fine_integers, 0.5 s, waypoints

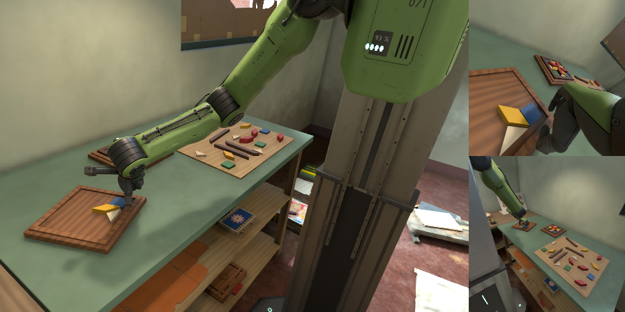R 322 -502 51, -2 -4 -100, -63 -78 4, 19, tips 17 23 106, 17 70 107, 6 43 74, -10 40 66. Base. Camera 718 116 572, -72 -51 -47, -61 79 9
32158,-50246,5051,29224,-10302,-124,1861,1713,2324,10620,1685,7040,10742,604,4330,7415,-985,4003,6568,0,0,0

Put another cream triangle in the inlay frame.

32000,-50368,5051,29253,-10274,-134,1882,1707,2320,10619,1682,7045,10737,606,4332,7427,-986,4002,6505,0,0,-2451
